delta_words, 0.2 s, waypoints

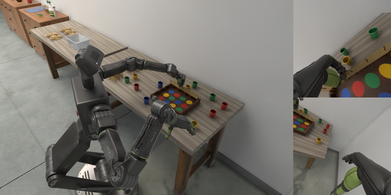R 146 721 648, 0 100 0, 93 0 38, 96, tips 15 -12 123, 21 106 124, 4 106 125, -13 107 122, -28 104 102. L 265 918 1330, 3 100 9, -73 8 -67, 0, tips 15 -39 124, 25 -52 126, 7 -52 126, -10 -43 56, -22 -42 51. Base. Camera 1012, 0 62 79, 100 0 0

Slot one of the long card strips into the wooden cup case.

R right 0 L down 4 tipaway 0t502483493i498508497m498509495r500500500l500500500 B500500500
